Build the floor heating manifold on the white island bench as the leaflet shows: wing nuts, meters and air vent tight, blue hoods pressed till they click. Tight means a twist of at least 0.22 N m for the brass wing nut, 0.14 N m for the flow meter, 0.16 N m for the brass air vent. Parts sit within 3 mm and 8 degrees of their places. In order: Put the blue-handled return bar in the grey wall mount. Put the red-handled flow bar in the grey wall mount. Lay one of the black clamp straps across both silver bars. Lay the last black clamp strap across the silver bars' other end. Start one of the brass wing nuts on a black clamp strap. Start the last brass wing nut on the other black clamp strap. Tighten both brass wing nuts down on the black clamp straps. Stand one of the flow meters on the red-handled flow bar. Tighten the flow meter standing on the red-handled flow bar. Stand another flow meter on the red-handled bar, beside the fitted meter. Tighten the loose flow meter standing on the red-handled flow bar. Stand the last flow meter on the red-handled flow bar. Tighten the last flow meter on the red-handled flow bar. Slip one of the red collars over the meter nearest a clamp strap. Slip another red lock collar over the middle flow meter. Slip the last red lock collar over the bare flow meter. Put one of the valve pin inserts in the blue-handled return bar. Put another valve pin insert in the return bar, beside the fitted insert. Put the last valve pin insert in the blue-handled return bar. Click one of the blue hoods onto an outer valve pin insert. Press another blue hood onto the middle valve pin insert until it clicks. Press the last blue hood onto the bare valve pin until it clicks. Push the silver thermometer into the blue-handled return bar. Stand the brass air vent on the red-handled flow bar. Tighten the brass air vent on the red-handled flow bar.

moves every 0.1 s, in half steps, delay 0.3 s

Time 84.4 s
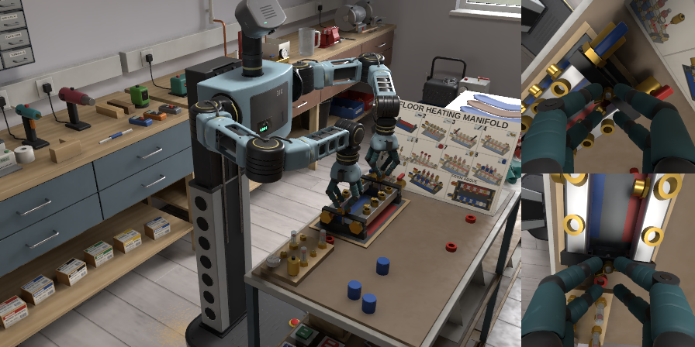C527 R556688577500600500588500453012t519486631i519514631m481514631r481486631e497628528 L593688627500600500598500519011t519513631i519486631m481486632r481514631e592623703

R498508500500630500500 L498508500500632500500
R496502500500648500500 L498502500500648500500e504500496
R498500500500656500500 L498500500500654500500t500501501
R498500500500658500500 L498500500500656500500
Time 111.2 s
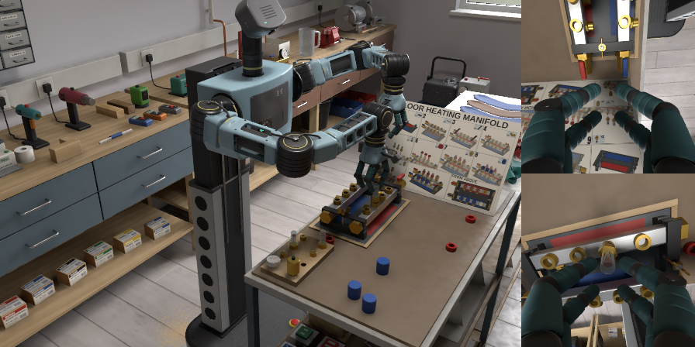C527 R577682593501600500440501420023t519481631i519519631m481519631r481481631e515635547 L600659640500600500425500566015t519515631i519484631m481485631r481516631e586615714

R501500476498346500500
R507498478500346500500
R511498480500346500500
R515498482500346500500
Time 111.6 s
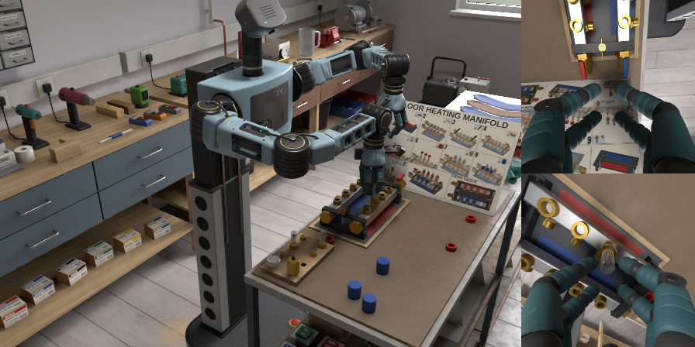C527 R577682589500600500520500402023t519481631i519519631m481519631r481481631e514633545 L600659640500600500425500566015t519515631i519484631m481485631r481516631e586615714

R518498487500346500500
R520498493500346500500
R518498497500370500500t500505500i500496500m500496500r500505500
R510500500500414500500
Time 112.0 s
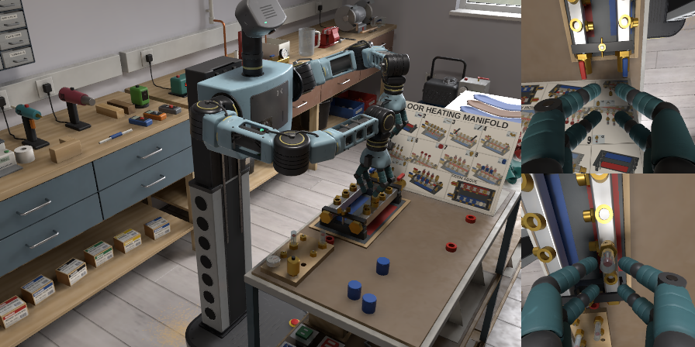C527 R579682586500600500587500450023t519481631i519519631m481519631r481481631e514631545 L600659640500600500425500566015t519515631i519484631m481485631r481516631e586615714

R504500498500456498500i500496500m500496500r500505500
R500498500500482498500t500503500i500496500m500496500r500503500
R494498498500518498500t500506498i500491497m500491497r500509497
R486498500500568500500t500514494i500480491m500480491r500520490
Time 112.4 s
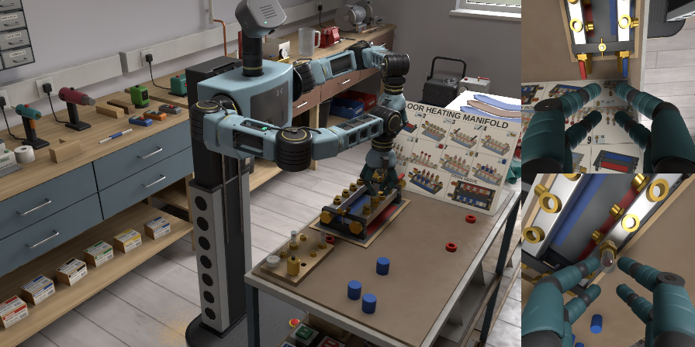C527 R582682586500600500599500514016t519485631i519516631m481516631r481485631e516630547 L600659640500600500425500566015t519515631i519484631m481485631r481516631e586615714

R478500501500614500500t500519490i500472484m500474485r500527484
R474498505500642500500t500516492i500476487m500482490r500518489e492516490
R474498511500654500500t500515493i500478489m500485492r500515492
R476498515500658500500t500514494m500486493r500514493
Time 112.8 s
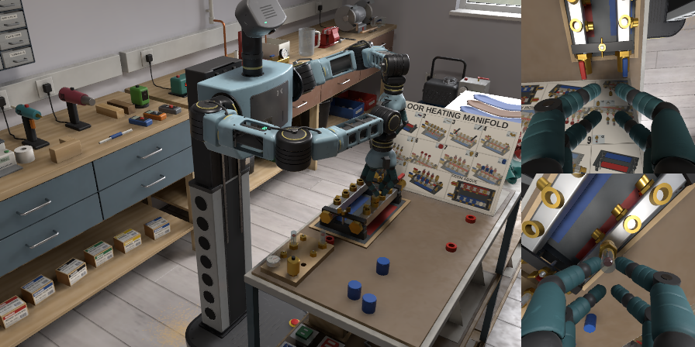C527 R581682586500600500600500499010t519487630i519513630m481506628r481495628e515630546 L600659640500600500425500566015t519515631i519484631m481485631r481516631e586615714

R481498519502660500500i500479490
R485498520502660500500m500487493
R491498522502660500500r500513493
R497498524500658500500t500513495i500480491m500488494
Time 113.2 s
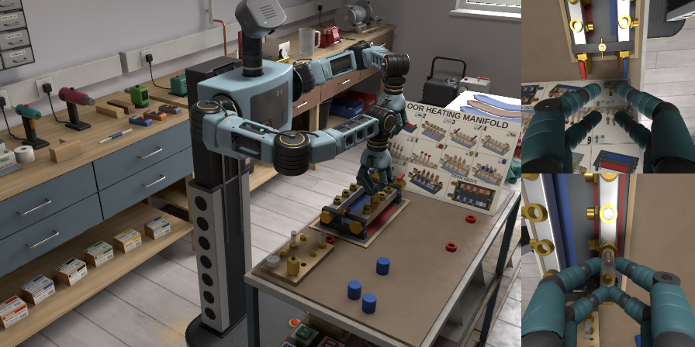C527 R578682587500600500567500426010t518487630i519513630m481506628r481495628e514632545 L600659640500600500425500566015t519515631i519484631m481485631r481516631e586616714

R501498524500658500500i500481491r500512494
R507498522500658500500
R511498520500660500500t500512495i500482492m500489495r500511495e513514526
R515498518500660500500i500483492m500490495r500510495e513516528
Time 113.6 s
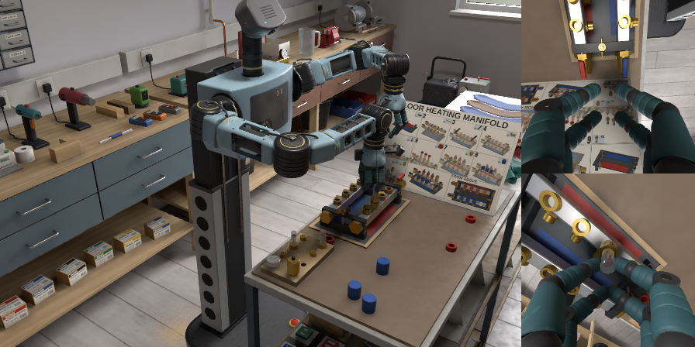C527 R577682591500600500487500401010t518487630i519513630m481506628r481495628e515634546 L600659640500600500425500566015t519515631i519484631m481485631r481516631e586615714

R518498511500660498500t501511496i500484493m500491496r500509496
R520498507500658498500i500485494m500492496
R522498501500658498500t501510496r500508496
R522498495500658500500i500486494m500493497r500507496
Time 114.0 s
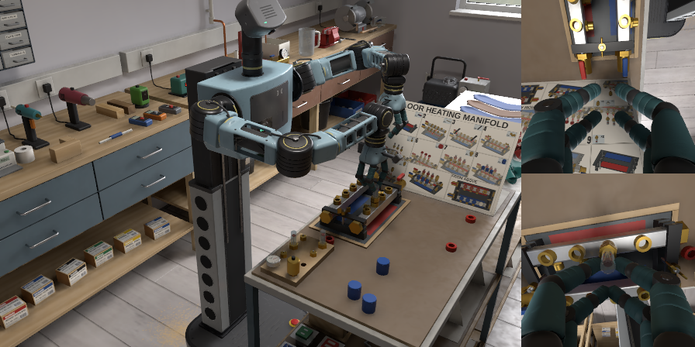C527 R579682594500600500415500447010t518487630i519513630m481506628r481495628e517636550 L600659640500600500425500566015t519515631i519484631m481485631r481516631e586615714

R520498491500660500500t500509497m500494498r500506497
R518498485500660500500t500508497i500487495m500495498
R513498482500658500500i500488495r500505498
R509498478500658500500t500507497m500495498r500504498e502514510
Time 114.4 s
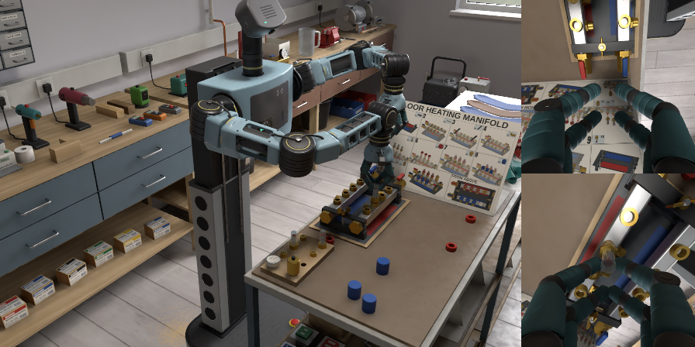C527 R583682595500600501405500530011t519487630i519514631m481507628r481495628e518637554 L600659640500600500425500566015t519515631i519484631m481485631r481516631e586615714

R505498476500658500500i500489495m500496498
R501498476500658500500t500506498i500489496r500503499
R495498474500658500500m500497499
R489498476500658500500m500496498r500504498
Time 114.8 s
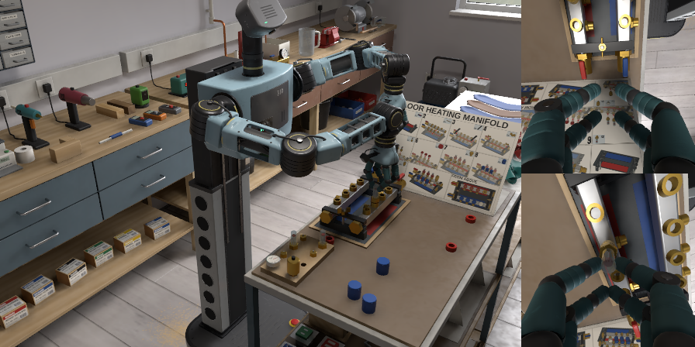C527 R586682592500600501461500592011t518487631i519514631m481507629r481494628e519639555 L600659640500600500425500566015t519515631i519484631m481485631r481516631e586615714

R487498480500634500500
R490500488500588500500
Ri499490496m500497499r500503499
R496498498i499490496
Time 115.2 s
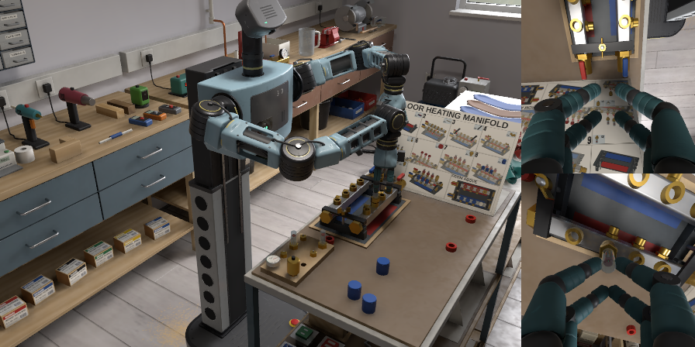C527 R585682588500600500545499589011t518487631i519514631m481507629r481494629e517642554 L600659640500600500425500566015t519515631i519484631m481485631r481516631e586615714

Ri499490496m500498499
Rr500503499
Rt500504498i499493497m500498499r500502499
R498498500500496500500t500502500i500498500m500499500r500501500
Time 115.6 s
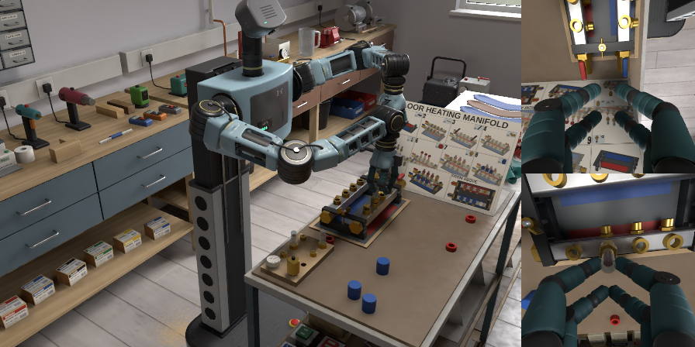C527 R585682587500600500568499573011t518487631i519514631m481507629r481494629e517642553 L599659640500600500425500566015t519515631i519484631m481485631r481516631e586615714

R498496500500494500500t500499500i500501500m500501500r500499500
R498496500500490500500t500497500i500503500m500503500r500497500
R498496502500482500500t500495500i500505500m500505500r500495500
R500498508500444500500
R502498514500402500500t500498500i500502500m500506501r500493501
